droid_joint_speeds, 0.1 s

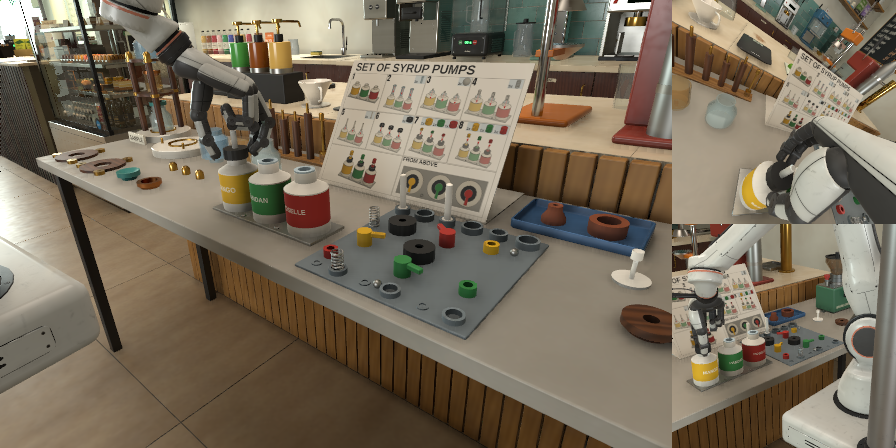R joints -21 9 121 -63 44 79, 588 100 126, -1 -1 -100, 85 -52 0, 53, tips 21 29 176, 34 104 178, 9 104 177, -14 57 94, -31 55 85. Torso joints 472. Base. Camera 19 -576 338, 73 55 -41, 59 -81 -4

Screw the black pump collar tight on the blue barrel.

[0.25, -0.14, 0.17, 0.49, -0.77, -0.88, 0.61, 0.000, 0.000, 0.000, 0.000, 0.000, 0.000, 0.000, 0.000, 0.000, 0.000, 0.000, 0.000, 0.000, 0.000, 0.000, 0.000, 0.000, 0.000, 0.00]
